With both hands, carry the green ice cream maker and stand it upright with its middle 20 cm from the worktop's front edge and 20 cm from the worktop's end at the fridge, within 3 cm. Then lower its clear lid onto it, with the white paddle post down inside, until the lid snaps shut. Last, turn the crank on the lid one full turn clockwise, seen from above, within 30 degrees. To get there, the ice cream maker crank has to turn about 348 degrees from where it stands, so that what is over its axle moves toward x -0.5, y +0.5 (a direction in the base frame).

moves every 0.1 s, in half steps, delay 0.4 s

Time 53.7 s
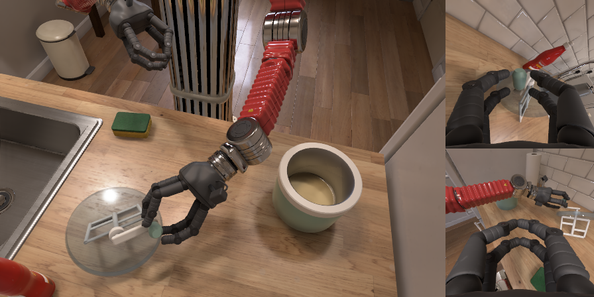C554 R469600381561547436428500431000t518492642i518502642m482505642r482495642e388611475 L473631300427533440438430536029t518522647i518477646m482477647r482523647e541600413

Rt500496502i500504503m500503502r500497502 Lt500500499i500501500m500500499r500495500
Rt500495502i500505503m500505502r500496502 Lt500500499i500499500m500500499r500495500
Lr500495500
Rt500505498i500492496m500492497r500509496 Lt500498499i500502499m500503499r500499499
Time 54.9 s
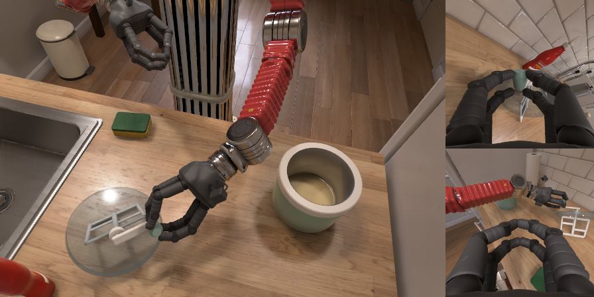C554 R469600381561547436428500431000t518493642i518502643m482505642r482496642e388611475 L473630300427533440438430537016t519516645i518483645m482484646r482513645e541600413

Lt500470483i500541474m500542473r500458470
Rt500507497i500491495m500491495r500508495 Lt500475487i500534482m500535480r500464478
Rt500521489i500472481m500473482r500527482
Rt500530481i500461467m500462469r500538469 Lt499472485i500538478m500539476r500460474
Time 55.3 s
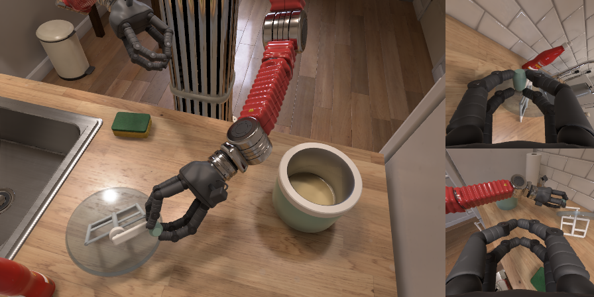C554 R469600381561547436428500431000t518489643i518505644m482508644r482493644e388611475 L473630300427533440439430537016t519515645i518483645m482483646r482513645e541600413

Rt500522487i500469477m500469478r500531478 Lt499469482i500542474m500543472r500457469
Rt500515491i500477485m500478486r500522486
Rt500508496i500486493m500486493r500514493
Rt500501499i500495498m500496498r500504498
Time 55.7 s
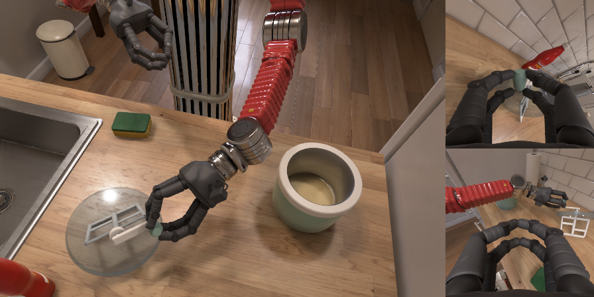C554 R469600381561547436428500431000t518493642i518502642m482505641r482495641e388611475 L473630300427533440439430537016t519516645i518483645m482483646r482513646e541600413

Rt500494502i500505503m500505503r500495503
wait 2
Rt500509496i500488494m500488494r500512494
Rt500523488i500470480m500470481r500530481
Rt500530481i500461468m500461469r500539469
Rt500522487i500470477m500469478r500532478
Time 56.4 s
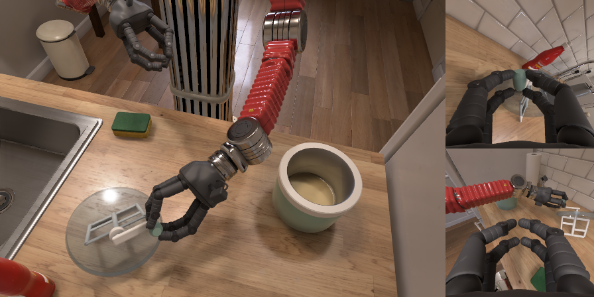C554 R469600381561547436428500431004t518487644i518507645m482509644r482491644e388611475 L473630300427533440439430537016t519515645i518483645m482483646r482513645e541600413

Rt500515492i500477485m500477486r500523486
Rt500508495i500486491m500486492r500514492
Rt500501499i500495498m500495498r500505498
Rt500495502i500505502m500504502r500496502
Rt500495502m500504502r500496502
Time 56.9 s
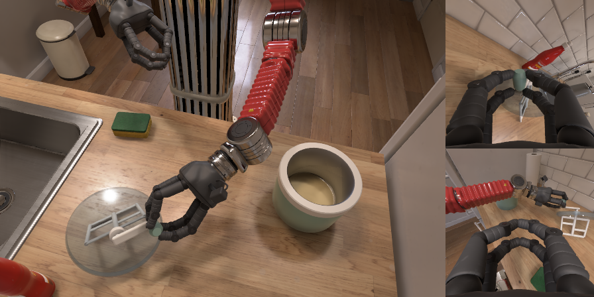C554 R469600381561547436428500431000t518492642i518503643m482505642r482495642e388611475 L473630300427533440439430537016t519515645i518483645m482484646r482513645e541600413

hold
Rt500509496i500488494m500488494r500512494
Rt500522488i500471481m500471481r500529481
Rt500530482i500462469m500462470r500538470
Rt500523486i500470477m500469477r500531477
Rt500515491i500478485m500478485r500522485
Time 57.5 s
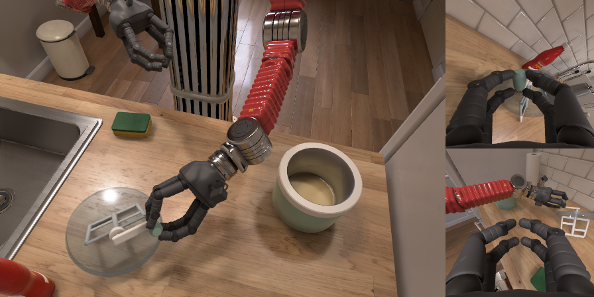C554 R469600381561547436428500431000t518489644i518505644m482507644r482493644e388611475 L473630300427533440439430537016t519515645i518483645m482484646r482513645e541600413

Rt500508495i500486492m500486492r500514492
Rt500501499i500495498m500496498r500504498
Rt500495502i500505503m500505503r500495503
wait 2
Rt500506498i500492496m500491496r500509496
Rt500520490i500473483m500473483r500527483
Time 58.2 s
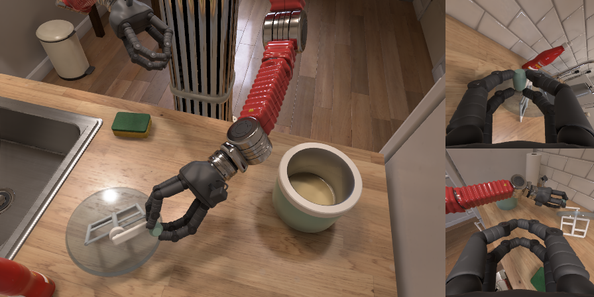C554 R469600381561547436428500431000t518491643i518503643m482506642r482494642e388611475 L473630300427533440439430537016t519515645i518483645m482484646r482513645e541600413

Rt500530481i500461468m500460469r500539469
Rt500525484i500467473m500466474r500534474
Rt500518489i500475481m500474482r500526482 L502494499
Rt500511494i500483489m500482490r500518490 L503488501497500499500
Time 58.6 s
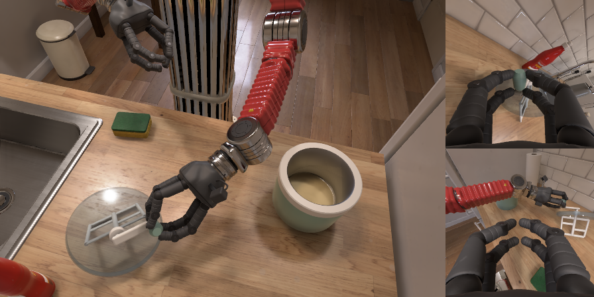C554 R469600381561547436428500431000t518490644i518503644m482506643r482494643e388611475 L473630300427533440439430537016t519515645i518483645m482484646r482513645e541600413

Rt500504498i500492496m500492496r500509496 L504478505494500496500t499471483i501539477m501541474r501459472
Rt500497501i500501501m500501501r500499501 L505468509490500495500t499473485i501536480m501537477r501463476
Rt500495501i500505502m500505502r500496502 L510452511485500492500t500472484i501538478m501539475r501461474
Ri500505502r500496502 L516442516482498489500t500469481i501541474m501543471r501458470
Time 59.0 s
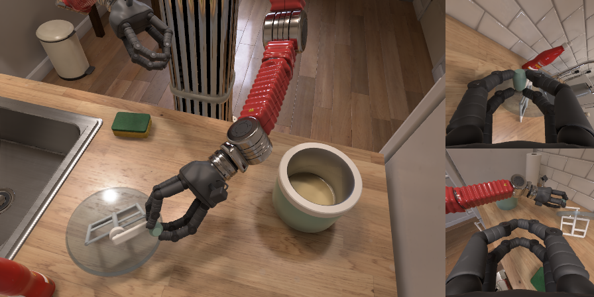C554 R469600381561547436428500431000t518493643i518502643m482505642r482495642e388611475 L473630300427533440438431537016t519515645i518484645m482484645r482512645e542600413

Rt500501499i500498499m500497498r500503498 L527434523479496488500i501541475e537520528
Rt500516492i500478487m500478487r500522487 L537432530478496486500i501541475m501542472e541524535
Rt500528483i500464471m500463472r500537472 L552428535477494487500i501541475r501458470e547524541
Ri500467473m500466474r500534474 L564426540474492485500e552522544
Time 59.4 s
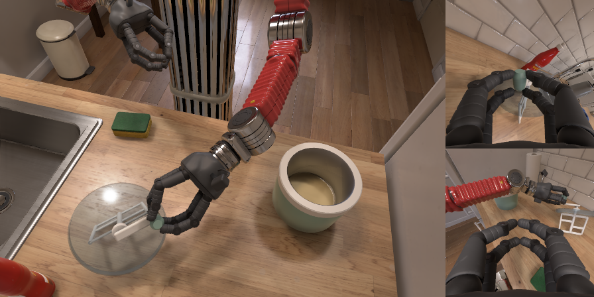C554 R469600381561547436428500431002t518488644i518506644m482509644r482492644e388611475 L475622302429531437434438543016t519516645i518484645m482484645r482512645e547603416

Rt500517490i500475483m500474483r500526483 L569430542473492484500
Rt500510494i500484490m500483490r500517490 L569432542475492483500
Rt500504498i500493496m500492496r500508496 L571430544475490483500
Rt500497501i500503502m500502501r500498501 L573428543473490484500
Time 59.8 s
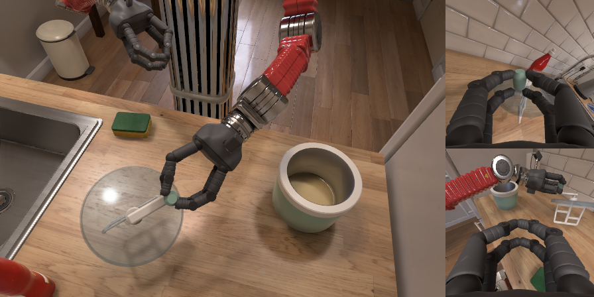C554 R469600381561547436428500431000t518493642i518502642m482505642r482495642e388611475 L485608308436528429426453549016t518516645i518484645m482484645r482512645e556607424

Rt500494502i500506503m500505502r500495502 L573434543474490485500
Rm500504502r500496502 L579438541476490485500
Rt500502500i500497499m500497499r500503499 L580452539481490487500
Rt500518492i500477486m500478487r500523487 L584462537484488489500e544500551
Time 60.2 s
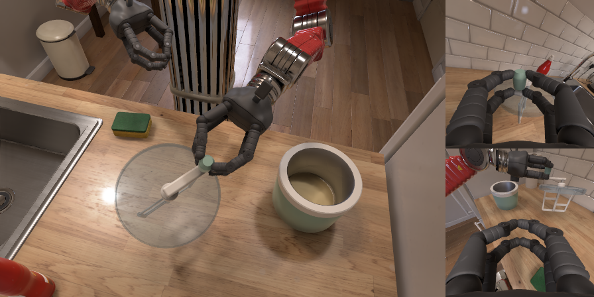C554 R469600381561547436428500431000t518491642i518503643m482506642r482494642e388611475 L500595317444522420418472550016t518516645i518484645m482484645r482512645e567610433

Rt500529483i500463471m500463473r500537472 L586476537489488491500e541502554
Ri500467473 L589484534492486494500e542500556
Rt500518489i500475482m500474483r500525482 L590490531494486496500e542496556
Rt500511494i500483490m500483490r500517490 L595494532494486496500
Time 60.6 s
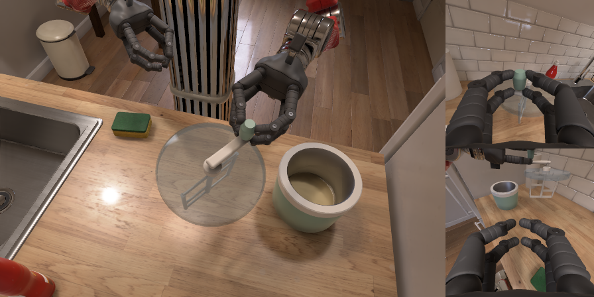C554 R469600381561547436428500431000t518491643i518503643m482506642r482494643e388611475 L517584324452516414412487546016t518516645i518484645m482484645r482512645e577610442

Rt500504498i500492496m500492496r500508496 L596494534494486496500
Rt500497501i500502501m500502501r500498501 L593496532494486496500
Rt500495502i500506503m500505503r500495503 L592494530494486496500
L585496528496486495500
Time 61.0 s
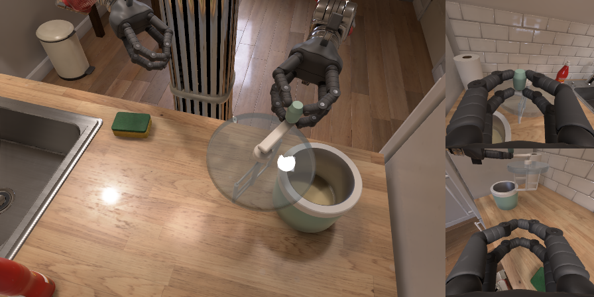C554 R469600381561547436428500431000t518492642i518502642m482505642r482495642e388611475 L536582331461514409408493538016t518516645i518484645m482484645r482512645e587609454

Rt500502499i500497499m500497499r500503499 L572494527497488497500
Rt500517492i500477486m500477487r500523486 L559496520497490497500
Rt500528483i500462471m500463472r500538472 L542496513496494499500
Rr500534473 L527496510497496499500
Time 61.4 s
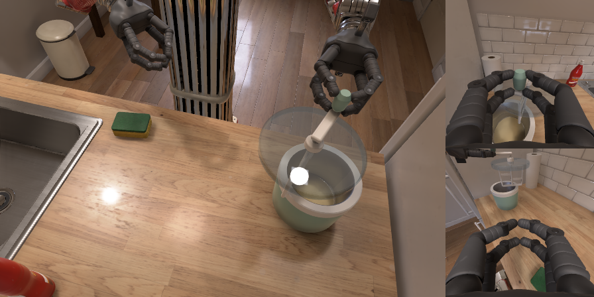C554 R469600381561547436428500431003t518488644i518507645m482509644r482491644e388611475 L555582337470512405404498530016t518516645i518484645m482484645r482512645e594606465

Rt500518490i500474482m500475483r500526483 L513496506t500468481i501540476m501542472r501458471
Rt500511494i500483490m500483490r500517490 L503498503498498501500
Rt500504498i500492496m500492496r500508496 L500498500
Rt500497501i500502501m500502501r500499501
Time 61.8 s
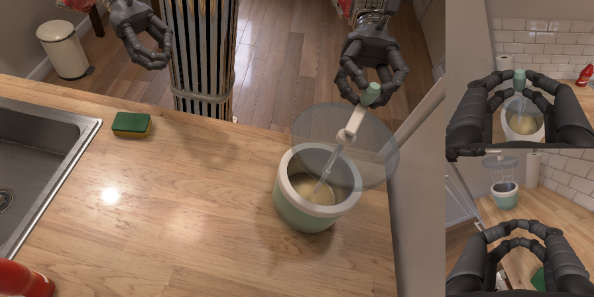C554 R469600381561547436428500431000t518493642i518502642m482504642r482495642e388611475 L564581340475511404403500525016t518516645i518484645m482484645r482512645e597604471

Rt500495502i500505503m500505503r500495503
Rr500496502
Rt500504499i500495498m500495498r500505498
Rt500518491i500475484m500476485r500524485
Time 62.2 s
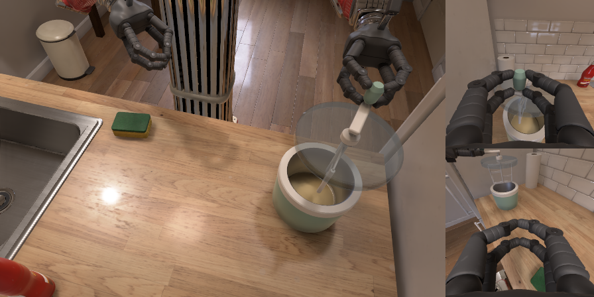C554 R469600381561547436428500431000t518491643i518503643m482506642r482494642e388611475 L565582340476510403403500524016t519515645i518484645m482484645r482512645e597604472

Rt500529482i500462469m500462470r500538470 L501496502t499469481i501540476m501542471r501458471
Rt500526482i500465470
Rt500520487i500471478m500471479r500529479
Rt500514492i500479486m500479487r500521487
